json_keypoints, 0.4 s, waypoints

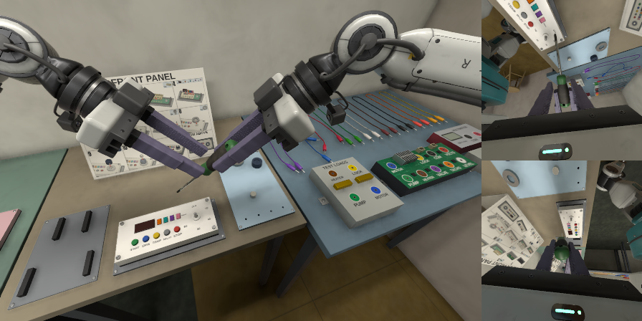R 408 50 203, -5 70 -71, -100 -7 0, 32. L 404 96 199, 5 -70 -71, 100 7 0, 46. Base. Camera 152 3 450, 71 3 -70, 4 -100 0
{"right": {"points": [414.0, -34.7, 287.7, 433.6, 51.6, 202.6, 381.8, 47.8, 202.7]}, "left": {"points": [397.6, 179.9, 283.8, 436.6, 98.0, 198.6, 370.9, 93.2, 198.6]}, "base": [0.0, 0.0, 0.000]}

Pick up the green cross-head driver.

{"right": {"points": [414.9, -30.3, 290.4, 415.8, 53.9, 204.3, 395.9, 51.7, 204.3]}, "left": {"points": [388.9, 264.8, 289.2, 427.7, 182.9, 203.9, 362.0, 178.2, 204.0]}}
